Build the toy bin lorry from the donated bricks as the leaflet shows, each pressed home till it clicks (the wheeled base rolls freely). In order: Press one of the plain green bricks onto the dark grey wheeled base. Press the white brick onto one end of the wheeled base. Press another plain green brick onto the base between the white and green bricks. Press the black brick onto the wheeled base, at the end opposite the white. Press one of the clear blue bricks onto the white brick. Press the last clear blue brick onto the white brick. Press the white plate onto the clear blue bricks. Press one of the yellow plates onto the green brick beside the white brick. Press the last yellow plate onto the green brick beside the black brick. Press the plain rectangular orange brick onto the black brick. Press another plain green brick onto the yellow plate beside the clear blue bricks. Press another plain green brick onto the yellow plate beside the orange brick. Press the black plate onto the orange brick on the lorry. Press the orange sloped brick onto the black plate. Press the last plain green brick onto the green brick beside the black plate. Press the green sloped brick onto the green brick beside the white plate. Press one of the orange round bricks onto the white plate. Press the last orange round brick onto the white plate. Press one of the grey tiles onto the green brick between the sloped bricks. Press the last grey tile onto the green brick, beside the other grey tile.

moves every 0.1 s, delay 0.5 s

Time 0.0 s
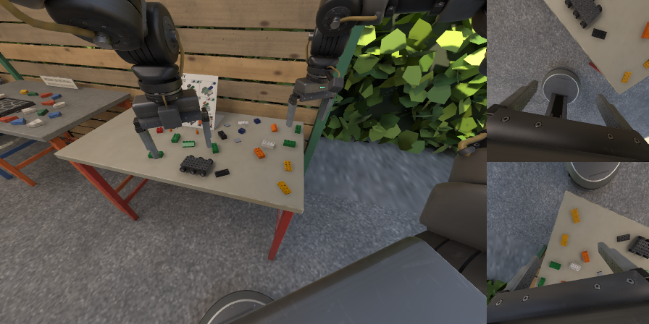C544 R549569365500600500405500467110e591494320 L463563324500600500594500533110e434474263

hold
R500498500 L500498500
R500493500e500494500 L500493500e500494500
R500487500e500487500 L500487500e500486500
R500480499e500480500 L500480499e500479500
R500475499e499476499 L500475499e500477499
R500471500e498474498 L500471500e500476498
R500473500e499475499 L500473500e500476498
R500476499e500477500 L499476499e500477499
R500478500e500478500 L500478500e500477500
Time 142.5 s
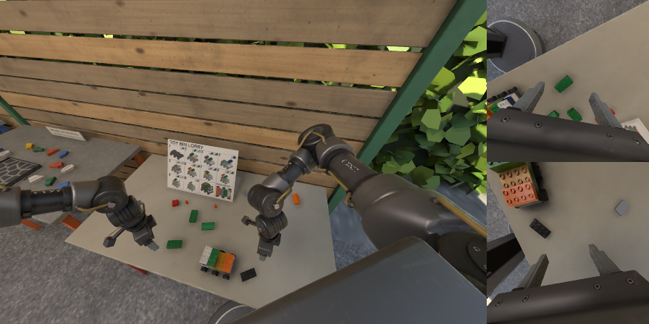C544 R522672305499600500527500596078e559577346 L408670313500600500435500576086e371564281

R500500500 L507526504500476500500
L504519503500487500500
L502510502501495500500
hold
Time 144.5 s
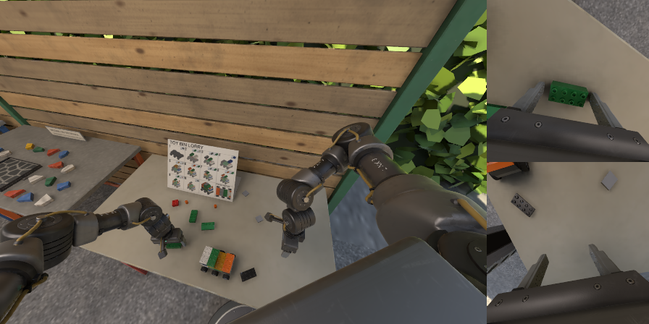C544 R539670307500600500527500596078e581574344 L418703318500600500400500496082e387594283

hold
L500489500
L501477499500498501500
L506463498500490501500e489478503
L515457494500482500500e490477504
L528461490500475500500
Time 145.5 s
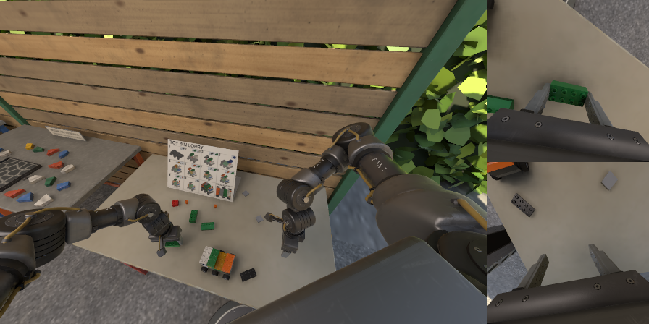C544 R540670307500600500527500596078e582574344 L419695318499600500400499492063e384589284

L553494481500469499500e537496521
L553493481500469499500e541493522
L553494481499470500500e544494521
L549496483499472500500e544495518
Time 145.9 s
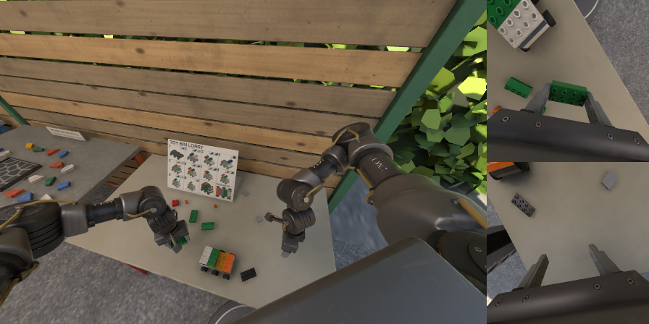C544 R540669307500600500527500596078e582574344 L433683313499600500410500456063e386586287

L543498484499475500500e542494515
L535501487500479500500e534499509
L528503490500484500500
L519505493500490500500
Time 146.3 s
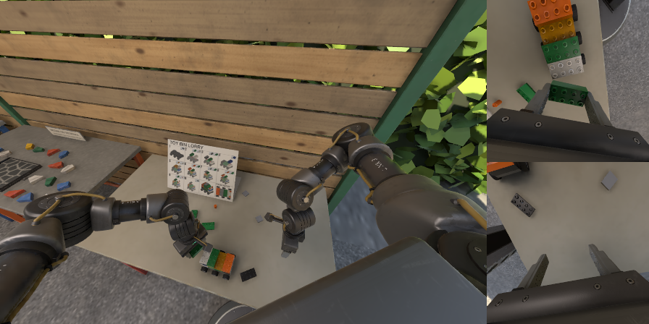C544 R539670307500600500527500596078e581575344 L453680306500600500436500424063e400586294

L512505495
hold
hold
L500500500
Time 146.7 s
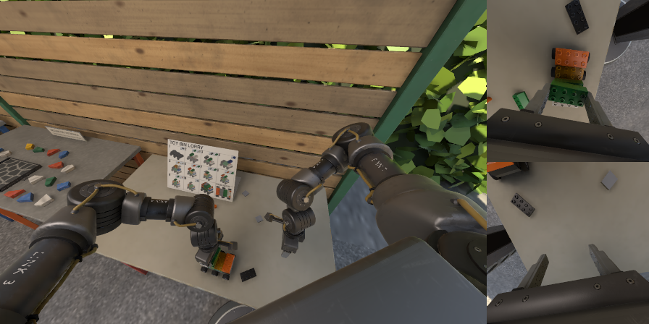C544 R539670307500600500527500596078e581575344 L470679300499600500465500406063e416585299

hold
hold
hold
L500500500500500499500
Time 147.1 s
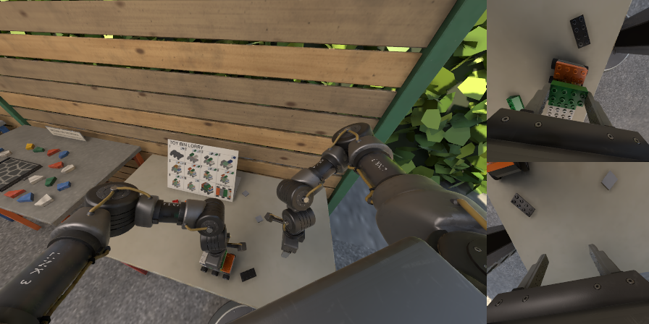C544 R539670307500600500527500596078e581575344 L476681298499600500473500404063e421587299

hold
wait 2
L499501501
L498503502500501500500
L498505502
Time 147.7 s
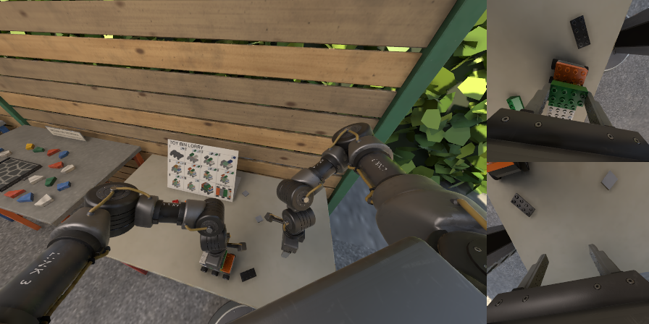C544 R539670307500600500527500596078e581575344 L476681298500600500473500404063e421588299

L499507501
L500507500
L499506500
L499505500
L498506500
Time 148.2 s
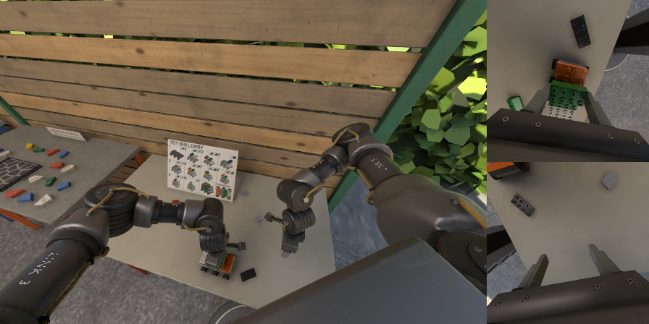C544 R539670307500600500527500596078e581575344 L476682298500600500473500404063e420588299

L499507500
L499506500
L499504500
hold
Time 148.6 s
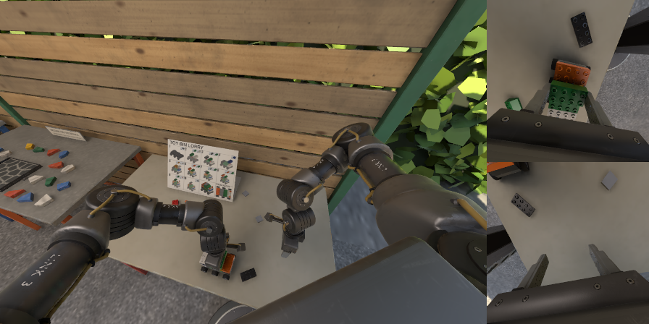C544 R539670307500600500527500596078e581575344 L476684298500600500472500404063e421589299

L500500500
hold
hold
L500502500
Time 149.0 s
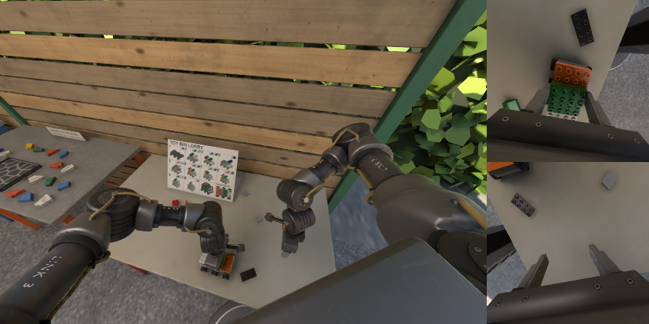C544 R539670307500600500527500596078e581575344 L475687298500600500472500404063e420591298

L500503500
L500503499
L499502498
L499505499
L499508499
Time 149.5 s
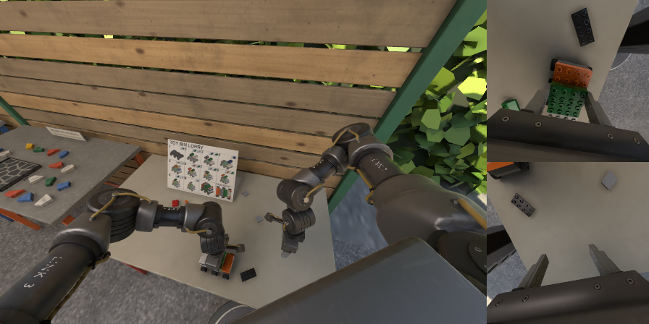C544 R539670307500600500527500596078e581575344 L475687298500600500472500404063e420591298

L499510499
L499513500
hold
hold
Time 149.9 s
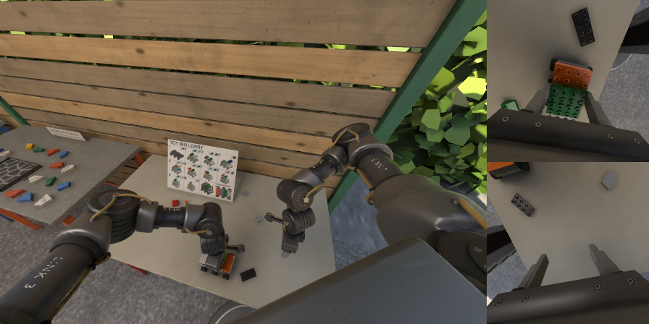C544 R539670307500600500527500596078e581575344 L475688298501600500473500404063e420592298

hold
hold
L498506500499500500500
L499502500500500500515
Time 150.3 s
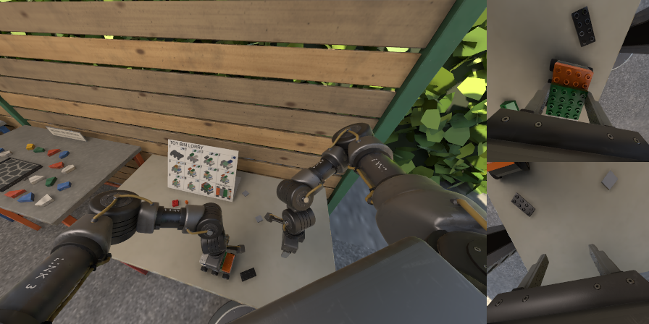C544 R539670307500600500527500596078e581575345 L475689299500600500472500404063e420593298

L499501500
hold
hold
L500500499
